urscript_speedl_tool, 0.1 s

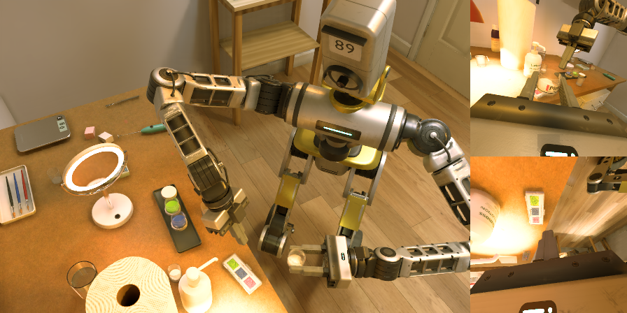R 15 842 484, 39 89 -26, 55 0 84, 0. L 137 839 429, -100 0 5, 5 0 100, 39. Base. Camera 1706, 0 75 67, 100 0 0

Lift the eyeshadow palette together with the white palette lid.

speedl(in_tool([0.039, -0.022, 0.065, 0.17, 0.33, 0.34]), a=5) # right
rq_move(255) # right
speedl(in_tool([0.000, 0.000, 0.000, 0.00, 0.00, 0.00]), a=5) # left
rq_move(252) # left
set_base([0.000, 0.000, 0.00])
